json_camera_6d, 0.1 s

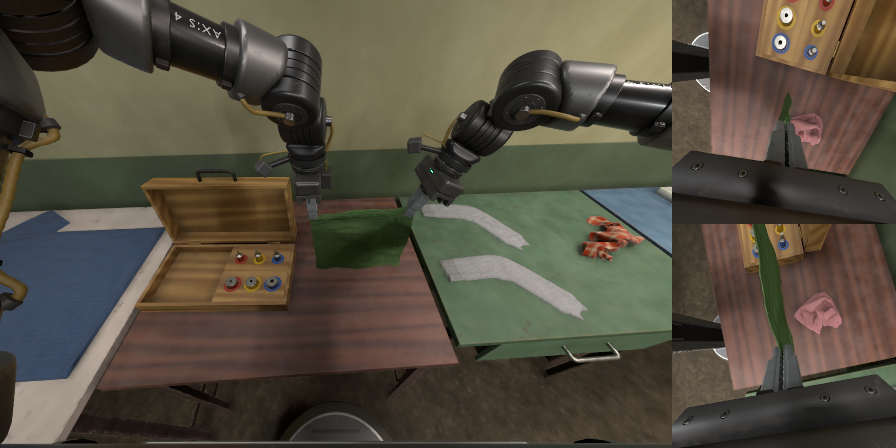R 172 -31 528, -41 66 63, -4 -71 71, 2. L -54 -26 522, 0 71 71, -4 -71 70, 2. Base. Head 0 45. Camera 633, 0 -71 -71
{"right": {"position": [0.172, -0.031, 0.528], "rotation": [-0.911, -0.265, -0.317, -0.041, -0.707, 0.706], "gripper": 0.002}, "left": {"position": [-0.054, -0.026, 0.522], "rotation": [-0.999, 0.029, -0.027, -0.039, -0.708, 0.705], "gripper": 0.002}, "base": [0.000, 0.000, 0.000], "head": [-0.001, 0.784]}

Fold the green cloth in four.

{"right": {"position": [0.172, 0.002, 0.526], "rotation": [-0.922, -0.245, -0.298, -0.042, -0.706, 0.707], "gripper": 0.000}, "left": {"position": [-0.053, 0.008, 0.521], "rotation": [-0.999, 0.028, -0.033, -0.043, -0.708, 0.705], "gripper": 0.000}, "base": [0.000, 0.000, 0.000], "head": [0.002, 0.785]}
